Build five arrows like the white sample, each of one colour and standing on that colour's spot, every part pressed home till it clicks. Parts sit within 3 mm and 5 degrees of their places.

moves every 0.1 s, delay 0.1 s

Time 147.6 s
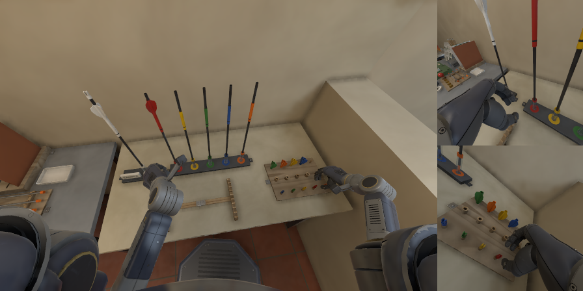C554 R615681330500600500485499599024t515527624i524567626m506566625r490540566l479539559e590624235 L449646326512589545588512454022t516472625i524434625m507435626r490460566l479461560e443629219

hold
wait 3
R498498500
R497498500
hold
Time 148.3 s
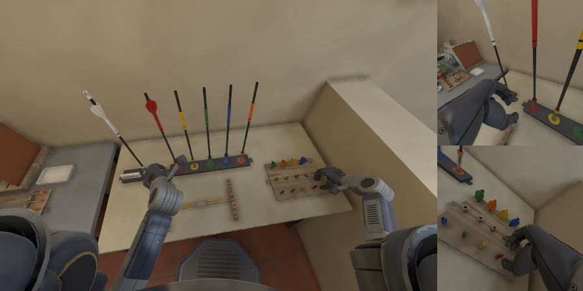C554 R615681330500600501485499599024t515527624i524567626m506566625r490540566l479539559e590624235 L449646326512589545588512454022t516472625i524434625m507435626r490460566l479461560e443629219

hold
hold
R500506499e503499500
R501513499499500499500
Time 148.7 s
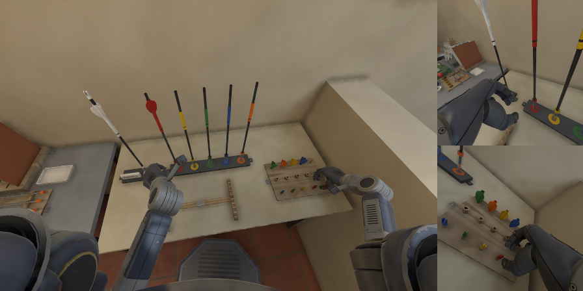C554 R615681330500600501485499599024t515527624i524567626m506566625r490540566l479539559e590624235 L449646326512589545588512454022t516472625i524434625m507435626r490460566l479461560e443629219

R500517499
R499518499500500500500
R500516499
R500512499
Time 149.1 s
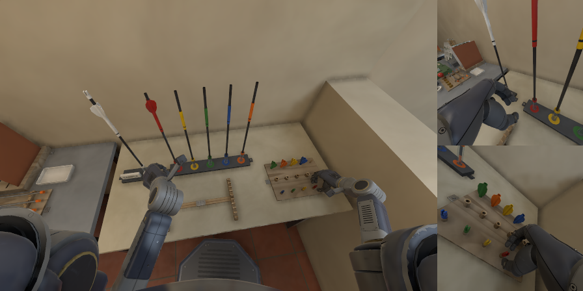C554 R615688330500600500485501599024t515527624i524567626m506566625r490540566l479539559e590624236 L449646326512589545588512454022t516472625i524434625m507435626r490460566l479461560e443629219

R499506499
hold
R499499499
hold
Rt500504500i500494500m500495500
Rt500505500
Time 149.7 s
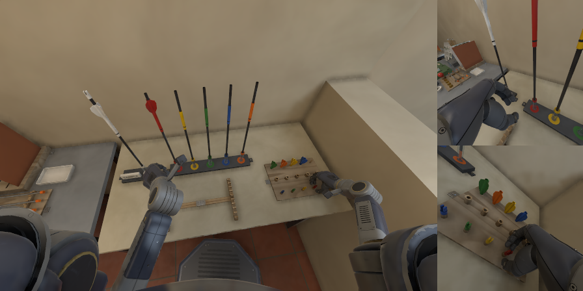C554 R615691330500600500485500599024t515527624i524567626m506566625r490540566l479539559e589625237 L449646326512589545588512454022t516472625i524434625m507435626r490460566l479461560e443629219

Rt500505500i500493500m500494500
Rt500505500i500493500m500494500
Rt500504500i500493500m500494500
Rt500504500i500493500m500494500
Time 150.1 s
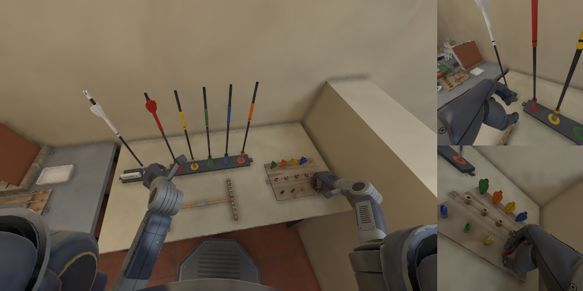C554 R615691330500600500485500599012t515533624i524559626m506560626r490540566l479539559e589625237 L449646326512589545588512454022t516472625i524434625m507435626r490460566l479461560e443629219

Rt500505500i500493499m500494500
Rt500501500i500497499m500499500
Rt500506498i499496498m500498498
Rt501511496i498495498m499496497r500500497l501500498
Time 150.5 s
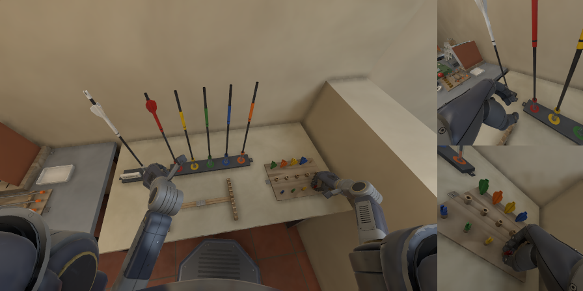C554 R615691330500600500485500599004t515535625i524553626m507554626r490540566l479539559e589625237 L449646326512589545588512454022t516472625i524434625m507435626r490460566l479461560e443629219

R499498499t502513495i498494497m499495497
R499488499i498493497l501500497
R499477500t501512496i498492497m500493497r500500497l501500497
R496467501
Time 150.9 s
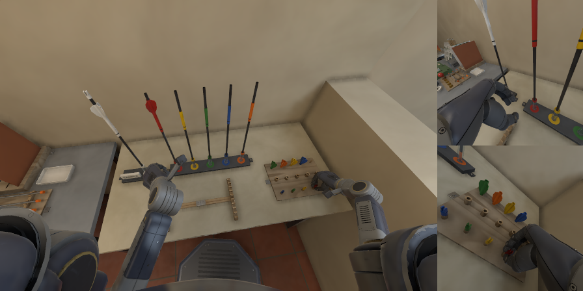C554 R615689330500600500485500599001t515537624i524553625m506554625r491540563l479539557e589625236 L449646326512589545588512454022t516472625i524434625m507435626r490460566l479461560e443629219

R492459504500499500500r500500497l500500498e509493496
R484456509500498500500t502513496r500500497l500500498e512492500
R476456514500498500500t502511497i499493498m500495498l500500498e512493505
R471456517500497500500t501509497i499494498m500496498r499501498l500501498
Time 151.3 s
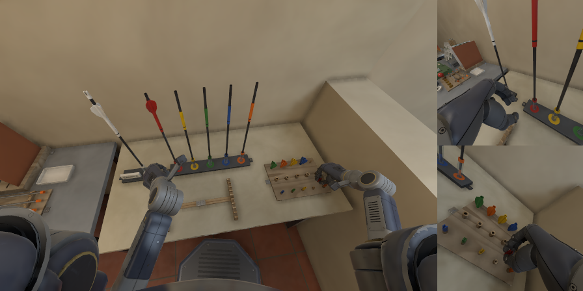C554 R612673333501600500484500599001t515537624i524553626m506554625r491540560l479539554e593622235 L449646326512589545588512454022t516472625i524434625m507435626r490460566l479461560e443629220

R470456518500497500500r499501498l500501498
R469457518500497500500
R468458517500497501500t501510497r500501499l500501499
R466458514500496501500e517486522
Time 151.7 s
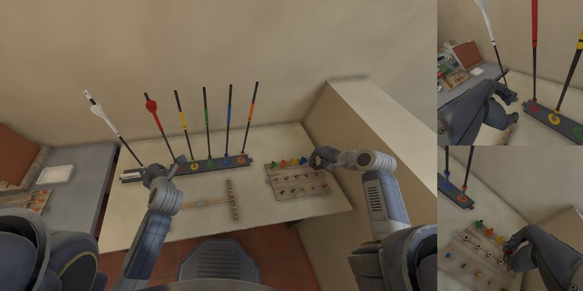C554 R599654341501600500480500598002t515537624i524552626m507554625r490540557l479540552e598619241 L449646326512589545588512454022t516472625i524434625m507435626r490460566l479461560e443629219

R465458511500496500500e516485523
R462460508500496500500t502510497r500502499l500501499e513486524
R460462505500496500500e510486525
R458464501500496500500e508487525
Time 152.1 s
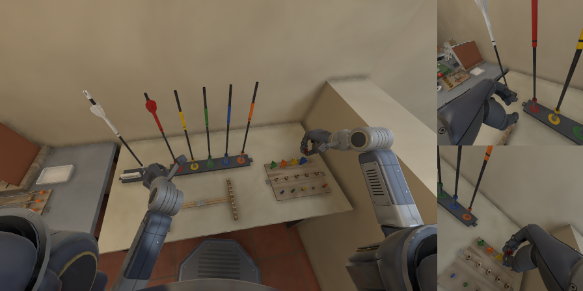C554 R584636346501600500474501597002t515537624i524552626m507554625r490541557l478541551e605613251 L449646326512589545588512454022t516472625i524434625m507435626r490460566l479461560e443629219

R456465498500496500500e506487526
R455467495500495501500e504486528
R454468494500495501500e503485531
R454468493500495500500t502512497m499495498e500483535
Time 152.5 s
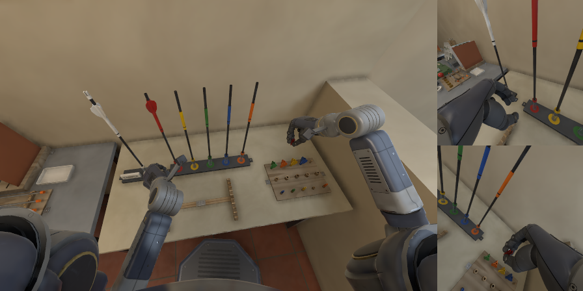C554 R565621346500600500468501595002t515537624i524552626m507554625r490543556l478542551e608607263 L449646326512589545588512454022t516472625i524434625m507435626r490460566l479461560e443629219

R454468493500495500500i498494498e497480538
R454468494500496500500t502512496m499494497e494477541
R454469494500496500500i498493497e490476542
R454469493500495500500e486475542
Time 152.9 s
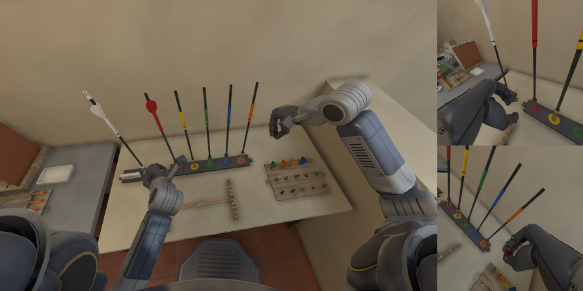C554 R545607343501600500461501592001t515537624i524553626m506554625r490543556l478542551e607598280 L449646326512589545588512454022t516472625i524434625m507435626r490460566l479461560e443629219

R455468493500495501500e481472541
R455468493500495501500
R454468493500495500500
R454469493500495500500
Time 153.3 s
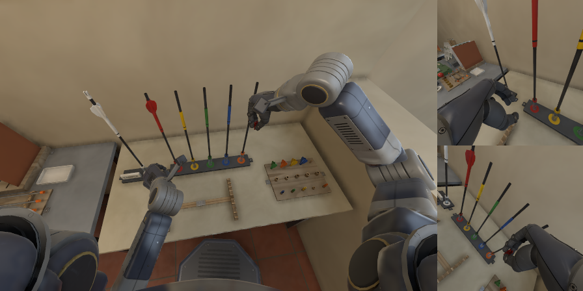C554 R523592340500600500454500589001t515538624i525552626m506554625r490543556l478542551e595582302 L449646326512589545588512454022t516472625i524434625m507435626r490460566l479461560e443629219

R455468493500496500500
R455468493500496500500e465466527
R454469494501495500500
R453471497500495501500
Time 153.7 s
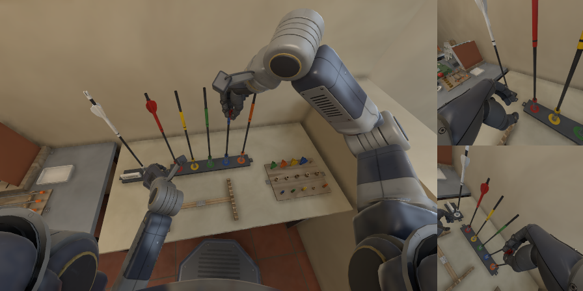C554 R505579338501600500449501586000t515538624i525553626m506554625r490543556l478542551e583571312 L449646326512589545588511454022t516472625i524434625m507435626r490460566l479461560e443629219

R452474501500496501500
R451477506500496500500
R450481510501496500500t501512495e456478507
R451486516501497501500t501513495i497492497m500494497e459480503 Le501502501
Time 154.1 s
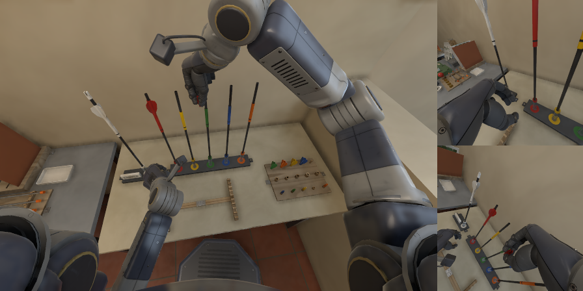C554 R481567340501600499442501582000t515538624i525553626m506554625r490543556l478542551e559557320 L449646326512589545588511454022t516472625i524434625m507435626r490460566l479461560e443629219

R452490521501498501500e458485500
R453494525500498501500e458487497
R455496527501498501500
R460499526501498500500
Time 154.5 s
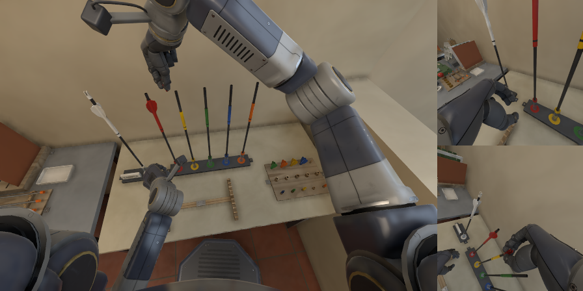C554 R462563348500600499439501580000t515538624i524553626m506554625r490543556l478542551e545551319 L449646326512589545588511454022t516472625i524434625m507435626r490460566l479461560e443629219

R467500522
R479504514501499501500
R490508508
R498507504t501511497i498493498m500495498
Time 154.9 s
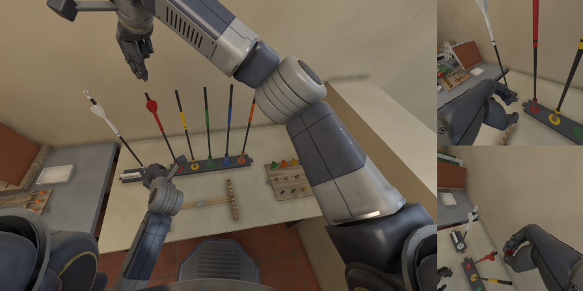C554 R448563357501600499438501578000t515538624i524553626m506554625r490543556l478542551e530548316 L449646326512589545588511454022t516472625i524434625m507435626r490460566l479461560e444629219

Rt501508498i498494498m500496498
hold
Rt501509497
Rt501510497
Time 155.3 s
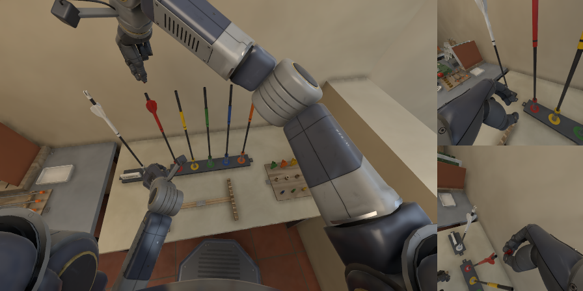C554 R446565359500600500437500578001t515537624i524553626m506554625r490543556l478542551e529549316 L449646326512589545588511454022t516472625i524434625m507435626r490460566l479461560e443629219

hold
R502500498
R503500498
hold
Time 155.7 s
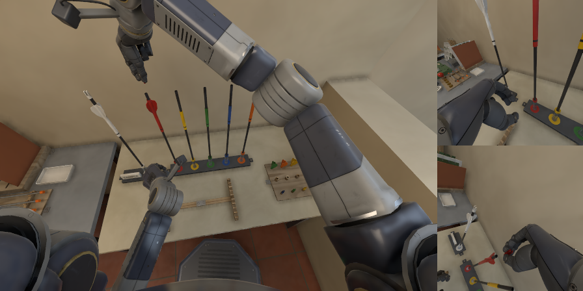C554 R447565358500600500437500578001t515537624i524553626m506554625r490543556l478542551e529549316 L449646326512589545588511454022t516472625i524434625m507435626r490460566l479461560e444629219

hold
hold
R500502496502503501500
R498506493503505502500
R498508493503505502500
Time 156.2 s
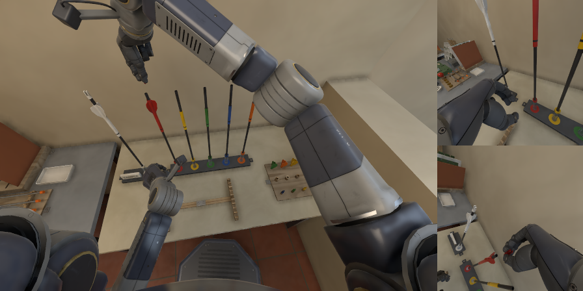C554 R446566358499600502440498580001t515537624i524553626m506554625r490543556l478542551e531551317 L449646326512589545588511454022t516472625i524434625m507435626r490460566l479461560e444629219

R499508494502504502500
R500509496501503501500
R500509498
R501505498
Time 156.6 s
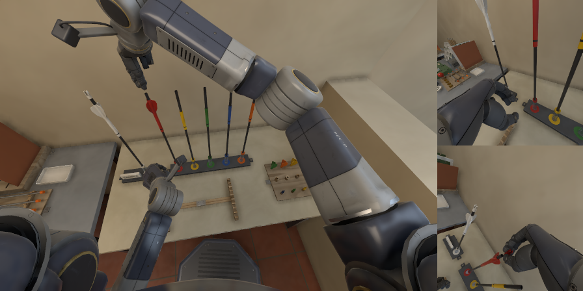C554 R445569356497600504444495583001t515537624i524553626m506554625r490543556l478542551e532553317 L449646326512589545588511454022t516472625i524434625m507435626r490460566l479461560e444629219

R501502498
hold
hold
R501500499500500501500
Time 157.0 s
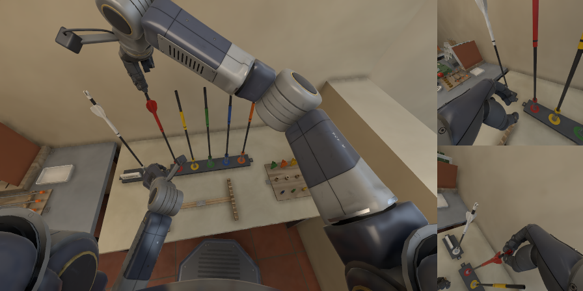C554 R445571356497600504444495583001t515537624i524553626m506554625r490543556l478542551e532554317 L449646326512589545588511454022t516472625i524434625m507435626r490460566l479461560e444629219

R501501499
R501503499
R501504499
hold
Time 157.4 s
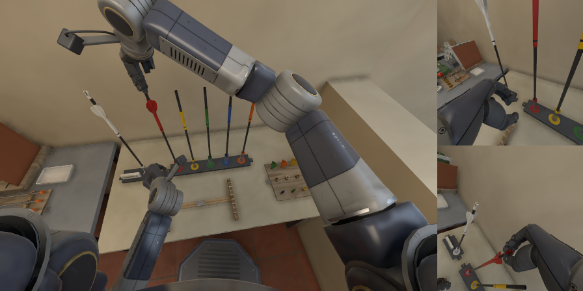C554 R445572356496600504444495583001t515537624i524553626m506554625r490543556l478542551e532555317 L449646326512589545588511454022t516472625i524434625m507435626r490460566l479461560e444629219

hold
hold
R503502500501500500500
R505504501502500501500
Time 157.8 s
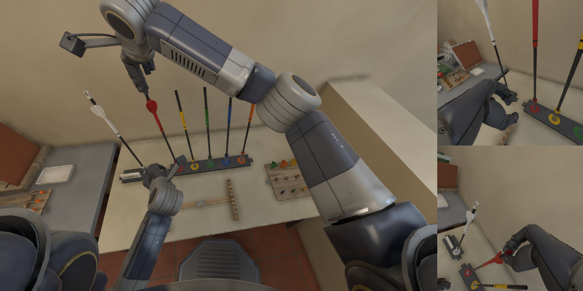C554 R445573356496600504444495583001t515537624i524553626m506554625r490543556l478542551e532555318 L449646326512589545588511454022t516472625i524434625m507435626r490460566l479461560e444629219

R505506501e509504502
R503507499e506503501
R501508499t502511496e502503501 Le500499501
R501510499t502512496
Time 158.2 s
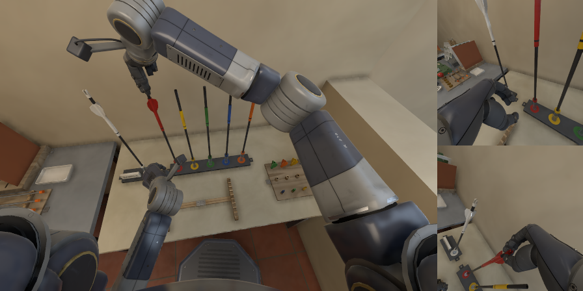C554 R446574357495600506444492583001t515537624i524553626m506553625r490543556l478542551e535556318 L449645326512588545588511454022t516472625i524434625m507435626r490460566l479461560e443629219

R501510500t502514495i498493497m499495498
Rm499494498
Ri498492497
Rt501512496
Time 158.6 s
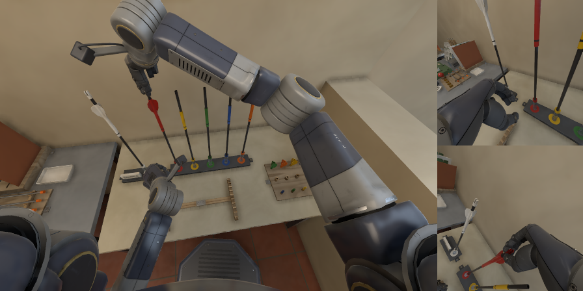C554 R446575357495600506444492583000t515539623i524553626m506553625r490543556l478542551e535557319 L449646326512589545588511454022t516472625i524434625m507435626r490460566l479461560e443629220

R501507499m500494497
R501503499
R501498499
R501495499
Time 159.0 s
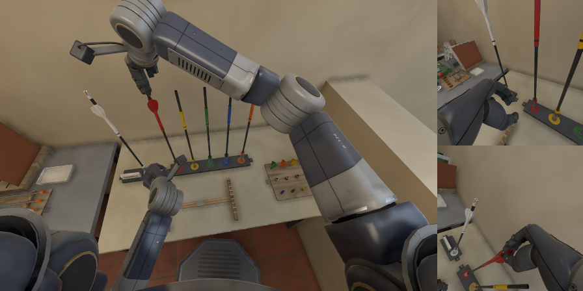C554 R446575357495600506444493583000t515539623i524553626m506553625r490543556l478542551e535557319 L449646326512589545588511454022t516472625i524434625m507435626r490460566l479461560e443629219

R500492499
Rt501508498i498493498m500496499
R501496497
Rm500496498
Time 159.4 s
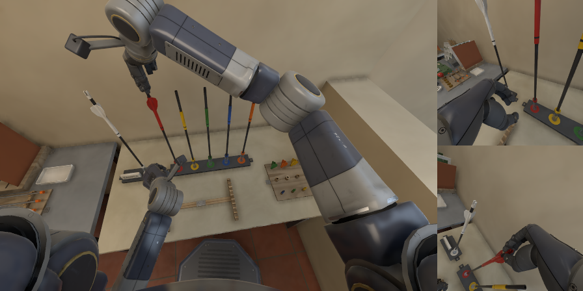C554 R446573357496600506444493583000t515538624i524553626m506554625r490543556l478542551e534555318 L449646326512589545588511454022t516472625i524434625m507435626r490460566l479461560e444629219

hold
hold
R501504499t501507498i498494498
R501508499t501505498i499495498m500497498
R501506499t501504499i499496498m500498499r499500501l501500501
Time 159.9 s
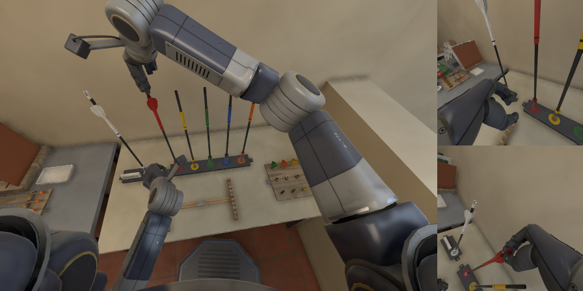C554 R446574357496600506444493583000t515538624i524553626m506554625r490543556l478542551e534556318 L449646326512589545588511454022t516472625i524434625m507435626r490460566l479461560e444629219

Rt501503499r500500502l501499502
Rr500499503
Rl500499502
Rl500500501
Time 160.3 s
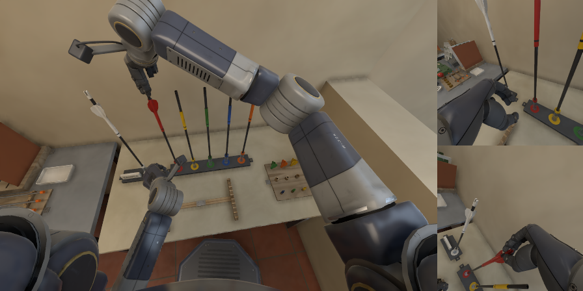C554 R446575357495600506444493583001t515537624i524553626m506554625r490542558l479541552e535557318 L449646326512589545588511454022t516472625i524434625m507435626r490460566l479461560e443629219

Rt500499500i499501500m501502500r500500502l500500502
Rt500492500i500509500m501510500l501499504
Rt500488500i500514499m500515500r500497504l500499503
Rt500489500i500516499m500514500r500497504
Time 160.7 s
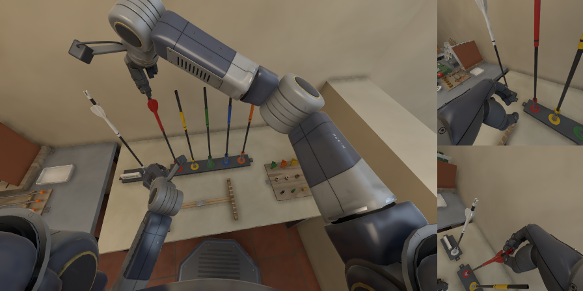C554 R446575357496600506444493583010t515534624i524557626m506559625r490542561l479540556e535557318 L449646326512589545588511454022t516472625i524434625m507435626r490460566l479461560e443629219

Ri499510500m500508500l500500502
Rm500502500r500500502
R501502499499499499500
R501506499498496498500i500499500r500501501l500500501
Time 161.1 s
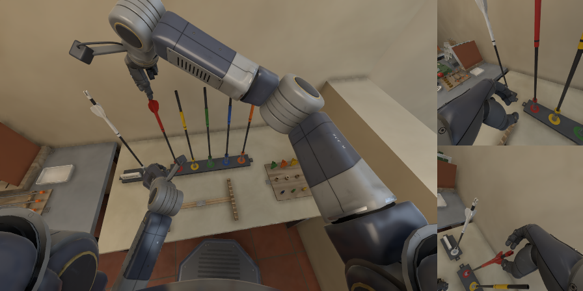C554 R446575357496600505444493583030t515525624i523570625m506570625r490539564l478540558e535557318 L449646326512589545588511454022t516472625i524434625m507435626r490460566l479461560e444629219

R501509499498494498500r500501501l500500501
R501510499498494498500
R501509499498495498500
R501506499498496499500r500500501
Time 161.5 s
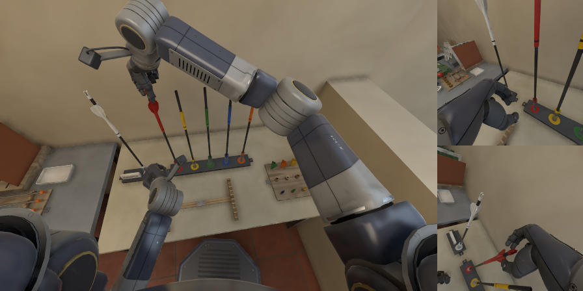C554 R447580357499600502438498578030t515524624i523569625m506569625r490540566l478540559e534559318 L449646326512589545588511454022t516472625i524434625m507435626r490460566l479461560e443629219

hold
R501500499500499500500
hold
hold
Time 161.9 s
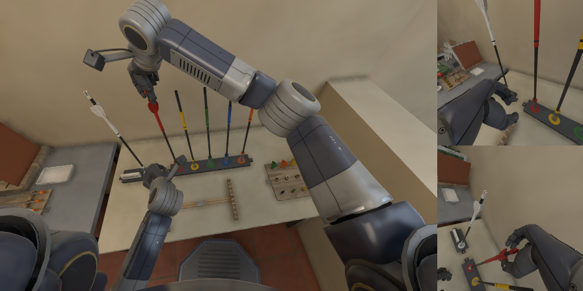C554 R446581357500600500435499576030t515524624i523569625m506569625r490540566l478540559e534560318 L449646326512589545588511454022t516472625i524434625m507435626r490460566l479461560e443629219

R501501497t500503500i500496500m500496500
R502503496499499499500t500511500i500488500m500489500
R502503497m500489500
R501502497500500500500t500502500i500498500m500499500r500500499
R501501497t500502499i500499499m500499499r500501498l501500499
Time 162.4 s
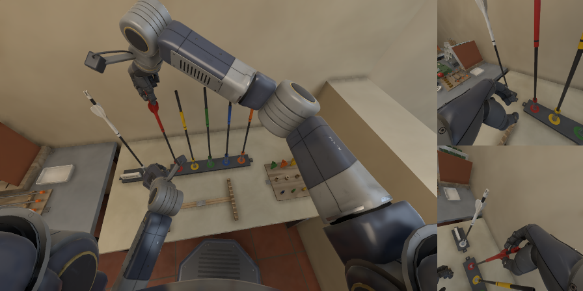C554 R447582356500600499434501576013t515532624i524560626m506561625r490540566l478540559e534560318 L449646326512589545588511454022t516472625i524434625m507435626r490460566l479461560e443629219

Rt500501500i500499500m501500500r500501500l501499501
Ri500496500m500497500r500500499l501500500
R501500499500501500500i500497500r500500499l500500499
R501499499500505500500m499498500r500500498l500500498
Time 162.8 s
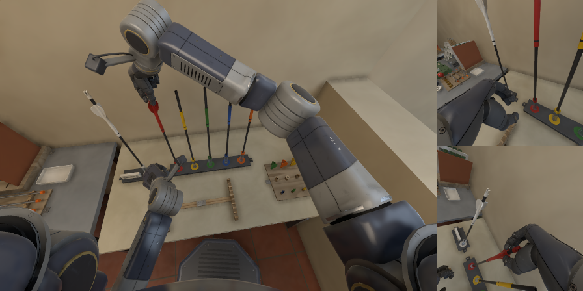C554 R447582356500600500435500576010t515534624i524558626m507560625r490540565l479539559e535561318 L449646326512589545588511454022t516472625i524434625m507435626r490460566l479461560e443629219

R501499500500509500500m500499500r500500501l500500501
R500499499500513500500t500502500i500499500r499500500l500500501
R500499499501516500500r500500499l500500499e492491498
R500499499501517500500m500499500
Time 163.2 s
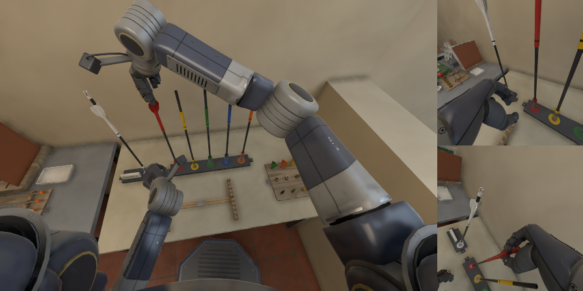C554 R447582356500600499445501583008t515534624i524557625m506558625r490540565l479539559e533560318 L449646326512589545588511454022t516472625i524434625m507435626r490460566l479461560e443629219

R500499500500518500500t500502499i500498499
R500499500500518500500m500498499
R501499500500517500500t500503499r499501499
R501499499500516500500
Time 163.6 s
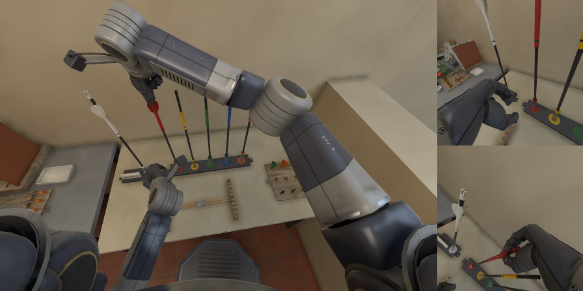C554 R446582357500600500472500596007t515535624i524556625m506558625r491540563l479539557e527556316 L449646326512589545588511454022t516472625i524434625m507435626r490460566l479461560e444629219

R501499499500515500500m500499500
R501499499500513500500l500500499
R501499499501510500500
hold
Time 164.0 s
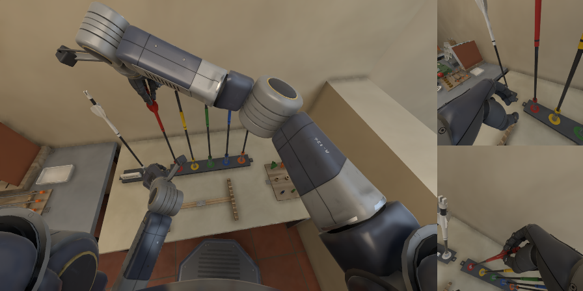C554 R446582357500600499491501600006t515535624i524556625m506558625r490541563l479539557e522555314 L449646326512589545588511454022t516472625i524434625m507435626r490460566l479461560e444629219

R501499499500501500500
hold
R501499499500500500500
hold
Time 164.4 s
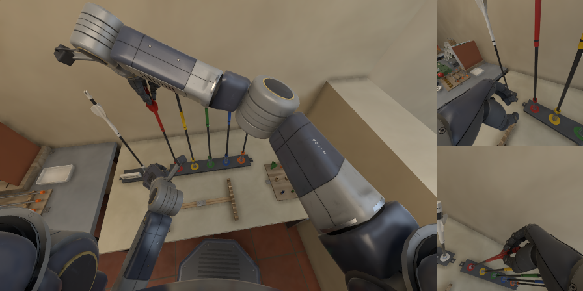C554 R446582357500600500496500600006t515535624i524556625m506558625r490541562l478539556e521555313 L449646326512589545588511454022t516472625i524434625m507435626r490460566l479461560e444629219

hold
R500499499500503500500
R500499499500505500500
hold
hold
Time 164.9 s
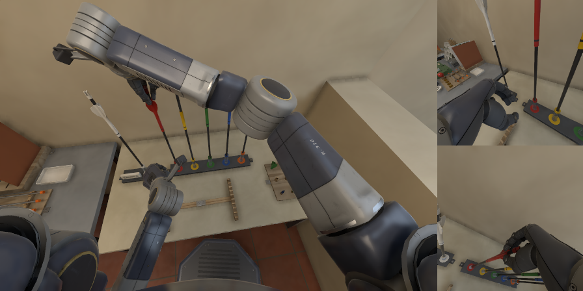C554 R446582357500600500500500600006t515535624i524556625m506558625r490541562l478539556e519554313 L449646326512589545588511454022t516472625i524434625m507435626r490460566l479461560e444629219

R502499499500501500500
hold
hold
Rt501502500i500499500
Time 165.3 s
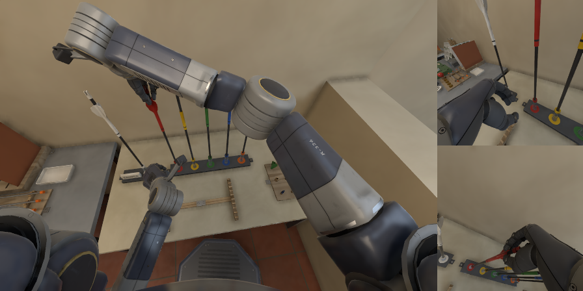C554 R446582357500600500501500600006t515535624i524556625m506558625r490541562l478539556e519554312 L449646326512589545588511454022t516472625i524434625m507435626r490460566l479461560e444629219

R501500499t500501500m500499500
Rt500499500i500501500m500501500
R501498499t500498500i500502500m500503500
R501489499t500496500i500504500m500504500
